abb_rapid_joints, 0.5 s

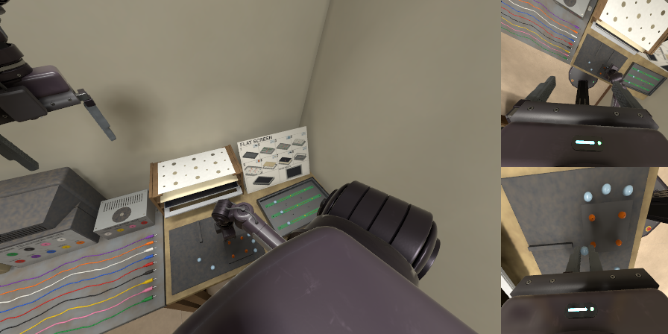R joints -10 1 -2 100 -31 -89 -35, 387 -179 62, 0 0 -100, -93 38 0, 15. L joints 148 -6 -134 68 -77 71 147, 512 24 604, 0 0 -100, 0 -100 0, 110. Torso joints 921. Base. Head -43 47. Camera 114 -55 806, 50 -46 -73, -68 -73 0
T_ROB_R: MoveAbsJ [-10.3,0.8,-1.7,99.6,-31.4,-88.8,-34.6], vmax, fine, tool0;
T_ROB_R: g_MoveTo 14.8;
T_ROB_L: MoveAbsJ [148.2,-5.7,-134.4,67.6,-76.8,70.9,146.7], vmax, fine, tool0;
T_ROB_L: g_MoveTo 110.0;
Set_torso [921.1];
Set_base [0.0,0.0,0.0];
Set_head [-42.8,47.0];

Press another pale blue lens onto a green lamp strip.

T_ROB_R: MoveAbsJ [-10.2,-3.2,21.9,99.8,-40.0,-88.6,-50.0], vmax, fine, tool0;
T_ROB_R: g_MoveTo 0.0;
T_ROB_L: MoveAbsJ [148.2,-5.8,-134.5,67.6,-76.8,70.9,146.7], vmax, fine, tool0;
Set_base [-0.1,0.1,0.0];
